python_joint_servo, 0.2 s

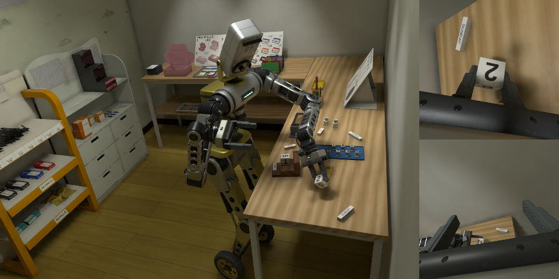R joints 5 37 60 132 -90 82 -2, 363 -385 397, 92 38 -10, 36 -91 -18, 110. L joints 66 6 -86 82 -142 60 -18, 518 -113 75, 51 -36 -78, -81 10 -57, 39. Torso joints 422. Base. Camera 995 -1326 1009, -58 66 -47, 79 60 -14
right.servo_j([0.081, 0.643, 1.043, 2.303, -1.569, 1.432, -0.040])
right.gripper.move(0.110)
left.servo_j([1.158, 0.111, -1.508, 1.440, -2.470, 1.046, -0.319])
left.gripper.move(0.039)
torso.move(0.422)
base.move(0.000, 0.000, 0.000)

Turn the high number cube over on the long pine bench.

left.servo_j([1.046, 0.083, -1.389, 1.414, -2.456, 0.972, -0.109])
left.gripper.move(0.029)
